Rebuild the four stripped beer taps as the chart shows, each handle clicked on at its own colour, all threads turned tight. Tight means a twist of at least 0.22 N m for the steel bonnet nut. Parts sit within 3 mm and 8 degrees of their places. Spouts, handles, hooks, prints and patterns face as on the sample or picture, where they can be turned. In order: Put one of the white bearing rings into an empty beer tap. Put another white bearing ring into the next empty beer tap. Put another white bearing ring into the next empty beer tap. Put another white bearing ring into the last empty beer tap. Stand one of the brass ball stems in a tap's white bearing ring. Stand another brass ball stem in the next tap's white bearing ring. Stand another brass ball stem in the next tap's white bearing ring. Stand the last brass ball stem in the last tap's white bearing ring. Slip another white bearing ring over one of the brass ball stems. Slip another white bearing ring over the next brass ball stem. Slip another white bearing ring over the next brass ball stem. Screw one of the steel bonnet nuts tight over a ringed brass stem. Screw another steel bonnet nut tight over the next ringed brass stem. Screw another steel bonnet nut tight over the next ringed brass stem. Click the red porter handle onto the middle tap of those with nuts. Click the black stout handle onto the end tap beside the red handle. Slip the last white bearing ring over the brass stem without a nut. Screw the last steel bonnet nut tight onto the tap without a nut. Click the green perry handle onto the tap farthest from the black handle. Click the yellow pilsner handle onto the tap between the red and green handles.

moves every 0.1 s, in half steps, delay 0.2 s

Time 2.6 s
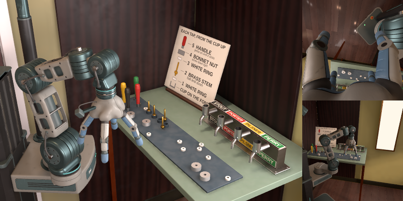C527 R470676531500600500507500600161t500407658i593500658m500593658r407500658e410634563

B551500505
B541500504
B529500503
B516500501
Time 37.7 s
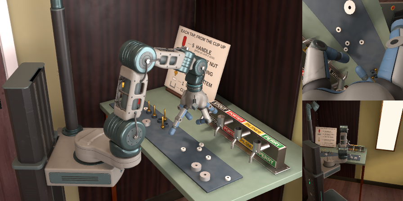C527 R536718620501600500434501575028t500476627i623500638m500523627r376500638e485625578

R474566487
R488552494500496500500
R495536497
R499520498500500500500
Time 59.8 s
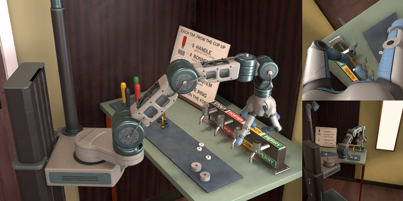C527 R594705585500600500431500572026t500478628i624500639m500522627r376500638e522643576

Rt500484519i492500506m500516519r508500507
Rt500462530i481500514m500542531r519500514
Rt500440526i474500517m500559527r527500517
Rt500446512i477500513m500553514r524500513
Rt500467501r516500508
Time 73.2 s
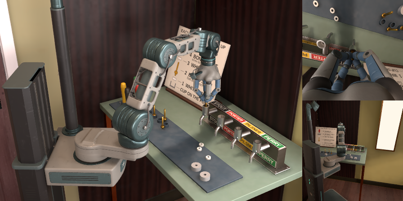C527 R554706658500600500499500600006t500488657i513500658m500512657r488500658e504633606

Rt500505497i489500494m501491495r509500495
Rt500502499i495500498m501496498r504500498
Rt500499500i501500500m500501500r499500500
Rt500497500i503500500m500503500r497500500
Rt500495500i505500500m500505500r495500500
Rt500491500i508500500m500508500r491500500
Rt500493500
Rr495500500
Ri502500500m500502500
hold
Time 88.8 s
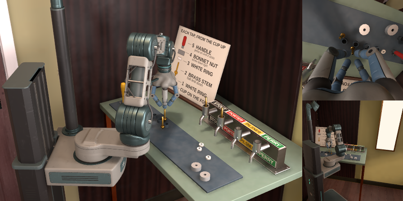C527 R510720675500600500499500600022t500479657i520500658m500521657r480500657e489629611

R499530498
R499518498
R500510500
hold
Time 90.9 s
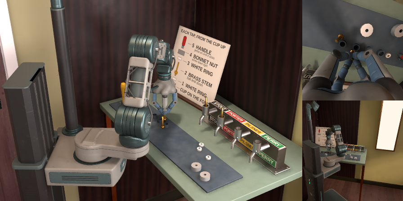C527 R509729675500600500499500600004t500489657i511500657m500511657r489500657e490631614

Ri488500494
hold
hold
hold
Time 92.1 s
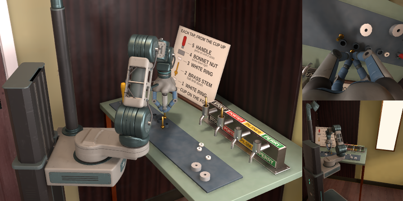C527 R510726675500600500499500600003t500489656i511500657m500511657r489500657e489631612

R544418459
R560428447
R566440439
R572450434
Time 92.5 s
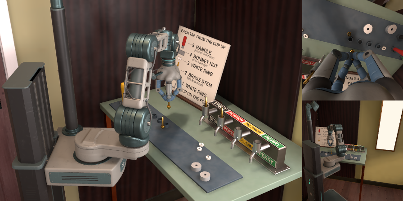C527 R517707668500600500499500600003t500489656i511500657m500511657r489500657e489627602

R576458431
R577466430
R577472427
R579478426
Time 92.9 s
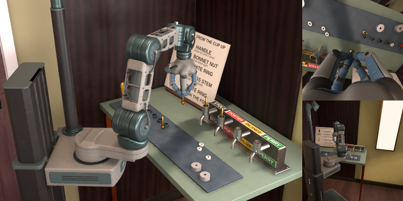C527 R531697655500600500499500600003t500489656i511500657m500511657r489500657e490626596

R580482427
R580488427
R581492425
R581496425
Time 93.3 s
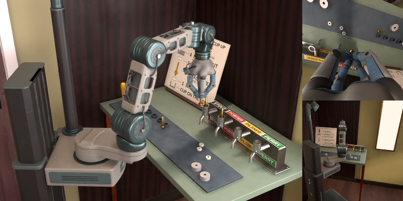C527 R550691637499600500499500600003t500489656i511500657m500511657r489500657e496627590

R580500427
R579506429
R574512432
R561518445
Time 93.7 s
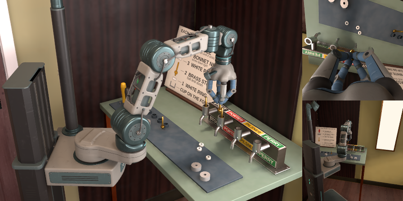C527 R568691621499600500499500600003t500489656i511500657m500511657r489500657e506631588

R547524459t500506497i487500493
R525526477
R509524492
R500514500
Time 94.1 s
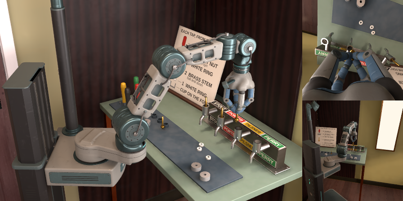C527 R579695611499600500499500600003t500489656i511500657m500511657r489500657e512634586

hold
hold
hold
R500500503
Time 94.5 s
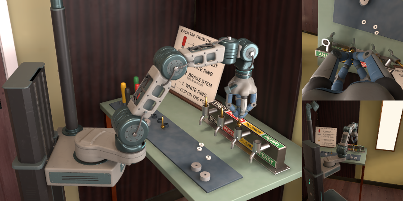C527 R581698610500600500499500600003t500489657i511500657m500511657r489500657e513635586

R501502502
R501506502
R500508500
R500510500
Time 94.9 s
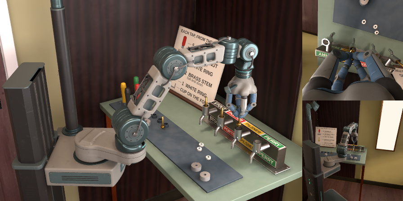C527 R581698610500600500499500600003t500489656i511500657m500511657r489500657e513635586

R500510500
R500510500
R499510498
R499510498
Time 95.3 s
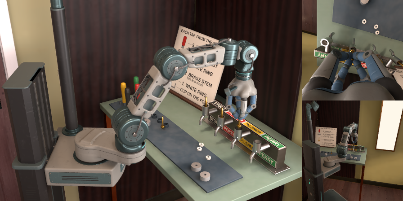C527 R581701610500600500499500600003t500489657i511500657m500511657r489500657e513635586

R500510500e501506494
R501510502
R500508500
R500510500
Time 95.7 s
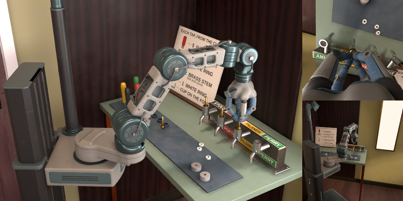C527 R581703610500600500499500600003t500489657i511500657m500511657r489500657e513636586

R498510501
R500510500
R500510500
R500508500
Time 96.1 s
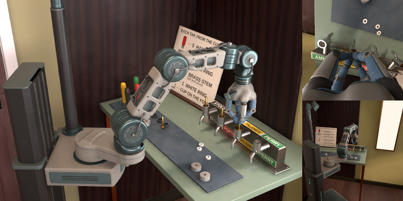C527 R581705610500600500499500600003t500489657i511500657m500511657r489500657e513636585

hold
R500500500
hold
hold
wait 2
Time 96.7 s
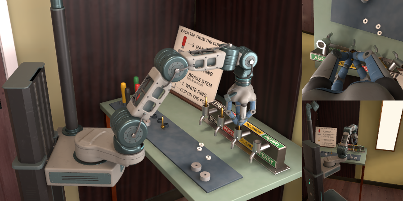C527 R581706610500600500499500600003t500489657i511500657m500511657r489500657e513636585

hold
Rt500503499i493500497m500494497r506500497
Rt500501500i499500500m500499500r501500500
Rt500498500i502500500m500502500r498500500
Rt500496500i504500500m500504500r496500500
Rt500492499i509500499m500509499r491500499
Rt500491500i509500499r491500499
Rt500495501i506500500m500506500r494500500
Rr498500500
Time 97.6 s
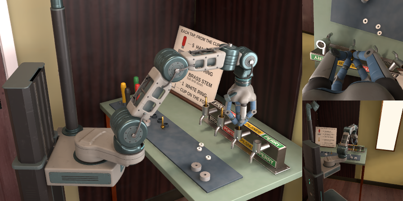C527 R581706610500600500499500600018t500481656i518500657m500518657r481500657e513636585

hold
R500498500
R500492500
R500480500
R495468504
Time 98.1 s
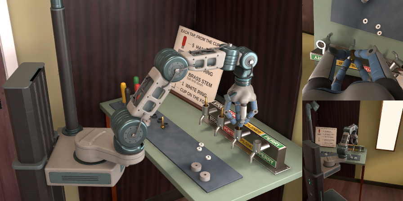C527 R581706610500600500499500600022t500479658i521500658m500521657r479500657e513636585

R486456509
R469458520
R444470535
R425482548
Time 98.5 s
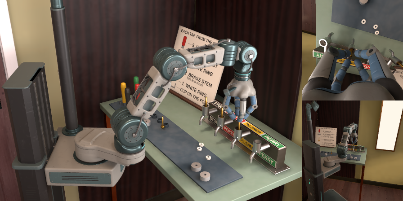C527 R579698611500600500499500600022t500479658i521500658m500521657r479500657e510634586

R418490554
R416498555
R414504556
R414506556
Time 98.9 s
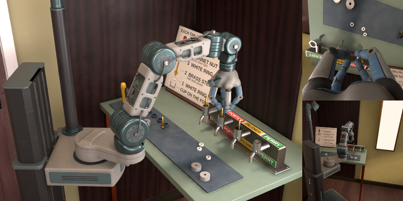C527 R563695622501600500499500600022t500479658i521500658m500521657r479500657e498628586

R414510556
R414514556
R416516555
R418520554
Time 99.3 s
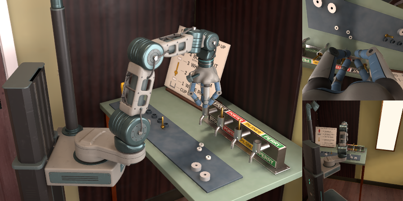C527 R546696632501600500499500600022t500479658i521500658m500521657r479500657e491625586

R418524554
R418530554
R419534553
R427540549
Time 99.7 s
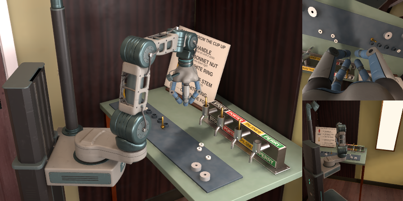C527 R526701646501600500499500600022t500479658i521500658m500521657r479500657e485624588

R436548544
R448552534
R466550522
R482544509
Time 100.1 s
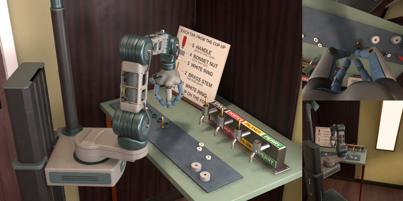C527 R510711656500600500499500600022t500480658i521500658m500521657r479500657e484624593

R493532503
R498518501
hold
R502500499
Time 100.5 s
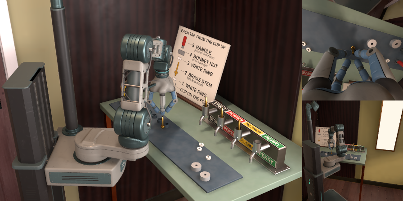C527 R507720658500600500499500600022t500479658i521500658m500521657r479500657e485625596

hold
R500500500
R500510500
R500530500
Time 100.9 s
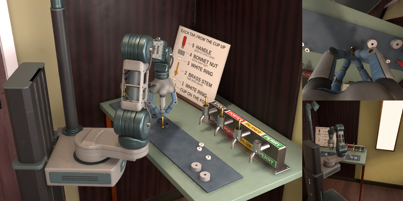C527 R507720658500600500499500600022t500479658i521500658m500521657r479500657e485625596

R500538500
R500534500
R500524500e504508505
R499516498e503508503
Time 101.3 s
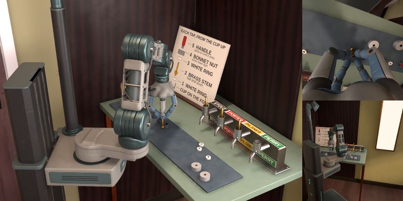C527 R507726658500600500499500600022t500479658i521500658m500521657r479500657e486626599

R502508499e500504500
hold
R500500500
hold
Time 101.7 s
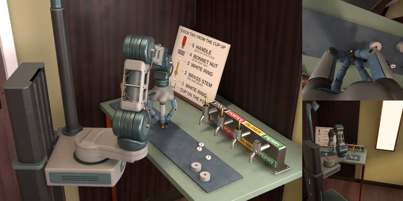C527 R507729658500600500499500600022t500479658i521500658m500521657r479500657e486627600

hold
Rt500506500i495500500m500495500r504500500
hold
Rt500506500i495500500r504500500
Rt500506500i495500500m500495500r504500500
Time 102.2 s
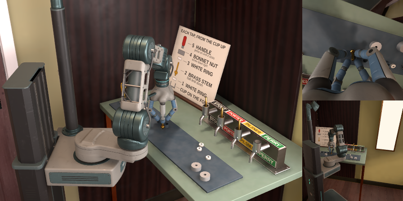C527 R507729658500600500499500600021t500480658i520500658m500520657r480500657e486627600

Rt500506500i495500500m500495500r504500500
Rt500506500i495500500m500495500r504500500
Ri494500500m500495500r505500500
Rt500501499i494500500m500500499r505500500
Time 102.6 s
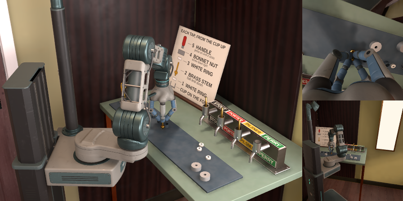C527 R507729658500600500499500600007t500488658i514500658m500514657r485500657e486627600

Ri499500499m500500499r505500500
Rt500505497i496500497m500494497r503500498
Rt500508497i491500495m500489496r507500496
Rt500510496i487500493m500486494r510500494
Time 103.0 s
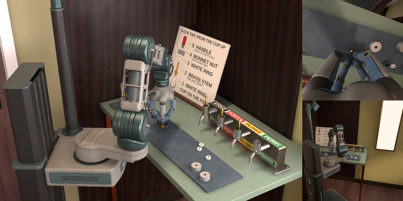C527 R507729658500600500499500600006t500489658i512500659m500514658r488500659e486627600

Rt500508497i489500495m500488495r508500495
Ri490500495r508500495
hold
Rm500488494
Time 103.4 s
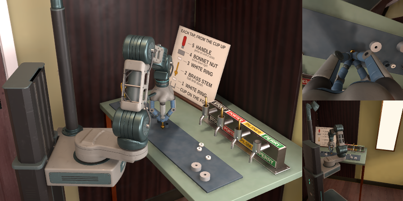C527 R507729658500600500499500600003t500491658i511500658m500513658r488500657e486627600

hold
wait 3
R499492498
R499480498
R502460499
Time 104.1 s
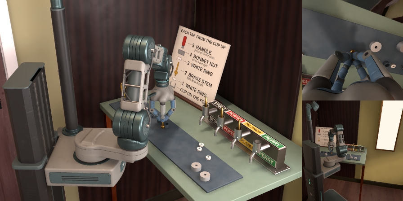C527 R507729658500600500499500600003t500491658i511500658m500513659r488500657e486627600

R506440495
R520428484
R537424470
R553426457t500508495i488501493m500486492r509501495
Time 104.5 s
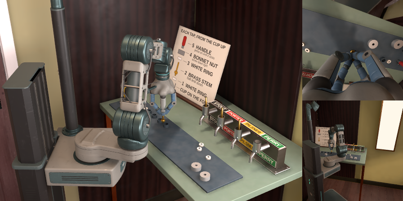C527 R508719657500600500499500600003t500491658i511500658m500513659r488500657e485625596

R562436450t500509495i487501493m500485492r511501495
R569448442i487501492m500484491r511501494
R572456439i487501493r511501494
R575464437i487501493r511501494
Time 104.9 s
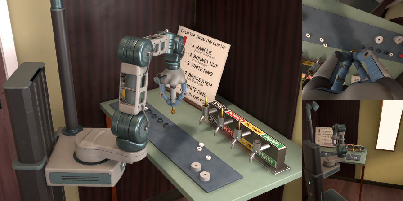C527 R522702646500600500499500600003t500492658i510500658m500513658r489500657e484624586

R577470436i487501493r511501494
R579474436i487501493r511501494
R579478436i487502493r511502494
R578482434i487502493r511502494
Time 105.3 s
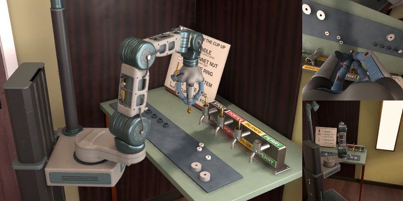C527 R538695632499600500499500600003t500492658i510500658m500513658r489500657e486624582

R580484433i487502493r511502494
R580486433i487502493r511502494
R581490435i487502493r511502494
R581494435i487502493r511502494
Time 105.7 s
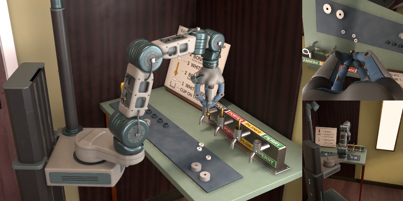C527 R556692617499600500499500600003t500492658i510500658m500513658r489500657e493626581

R581496435i487502493r511502494
R581498435i487502493r511502494
R581502435i487502493r511502494
R578508437i487502493r511502494
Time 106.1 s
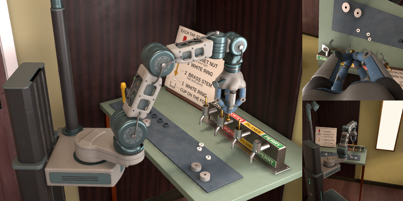C527 R571690604499600500499500600003t500492658i510500658m500513658r489500657e502629581

R575512440i487502493r511502494e560524511
R565516447i487502493r511502494e554520516
R552522463i487502493r511502494e543524509
R534526475t500508496i487502493r511502494
